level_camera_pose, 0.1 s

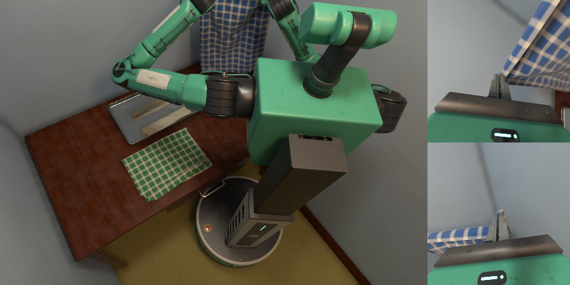R 291 609 1049, 5 31 95, 100 0 -5, 3. L 17 614 1057, 4 31 95, 24 92 -31, 2. Base. Camera 1996, 8 87 49, 100 -9 0
R573652512505531595600500495003 L504654514504531595524592469002 B500500500

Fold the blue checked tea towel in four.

R573652512505531595600499495000 L504654514504531595524592469000 B482492521
